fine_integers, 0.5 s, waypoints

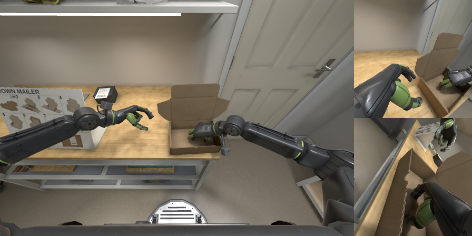R 436 -119 878, 23 -3 -97, 26 97 3, 50, tips 13 16 123, 23 81 125, 6 80 125, -10 40 65, -22 40 58. L 445 134 1010, -9 -73 -68, -99 16 -4, 52, tips 15 -13 124, 23 -80 125, 6 -80 125, -10 -40 67, -21 -39 59. Base. Head 0 48. Camera 96 1 1422, 67 0 -74, 0 -100 0
43577,-11891,87762,3848,28864,53,4963,1265,1598,12337,2275,8127,12464,592,7996,12515,-958,4025,6452,-2150,3969,5825,44485,13376,101018,15636,-18731,7347,5213,1484,-1293,12444,2348,-8008,12517,625,-8004,12503,-1020,-3991,6679,-2112,-3878,5934,0,0,0,-15,8369

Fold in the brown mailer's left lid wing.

43360,-12522,85755,3859,29017,-500,5119,1493,1454,12401,2391,8157,12558,591,8009,12515,-965,4019,6372,-2132,3970,5834,51041,14038,101179,16893,-15791,8997,5175,1490,-1303,12445,2331,-7944,12508,618,-7939,12499,-1030,-3996,6644,-2080,-3879,5936,0,5,2,-17,8364
